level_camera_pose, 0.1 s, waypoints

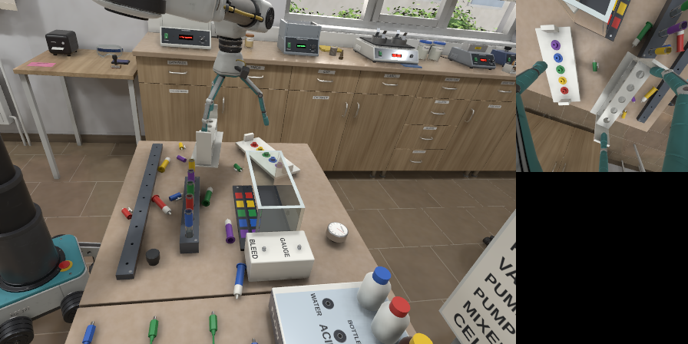R -53 379 813, 0 100 0, -100 0 -3, 175, tips 0 -114 188, 87 56 192, -87 56 192. Base. Camera 526, 6 55 83, 100 -10 0
R487595453500600500400500497175t500500500i500500500m500500500 B500500500

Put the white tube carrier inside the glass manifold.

R487595453500600500400500498175i542508476m458508477 B500500501
